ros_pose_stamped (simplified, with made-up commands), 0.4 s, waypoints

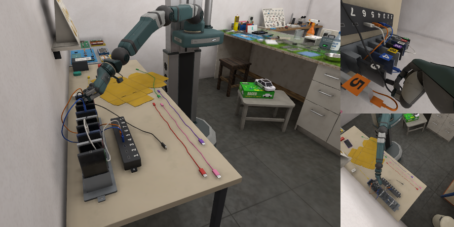R 545 -730 186, -9 -87 -48, 100 -7 -5, 0, tips 17 39 107, 19 53 109, 6 45 62. Base. Camera 1353 -689 556, -79 32 -51, 38 93 0
pose: {position: {x: 0.5447, y: -0.7296, z: 0.1859}, orientation: {x: 0.621, y: 0.594, z: -0.389, w: 0.332}}
gripper: {position: 0.0000}
thumb: {thumb_x: 0.0166, thumb_y: 0.0392, thumb_z: 0.1065}
index: {index_x: 0.0187, index_y: 0.0532, index_z: 0.1094}
middle: {middle_x: 0.0063, middle_y: 0.0449, middle_z: 0.0623}
base: {forward: 0.0000, left: 0.0000, turn_left: 0.000}

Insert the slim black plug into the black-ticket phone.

pose: {position: {x: 0.5428, y: -0.7284, z: 0.1694}, orientation: {x: 0.621, y: 0.598, z: -0.387, w: 0.326}}
thumb: {thumb_x: 0.0225, thumb_y: 0.0667, thumb_z: 0.0828}
index: {index_x: 0.0260, index_y: 0.0254, index_z: 0.0826}
middle: {middle_x: 0.0063, middle_y: 0.0450, middle_z: 0.0623}
base: {forward: -0.0002, left: 0.0000, turn_left: 0.000}
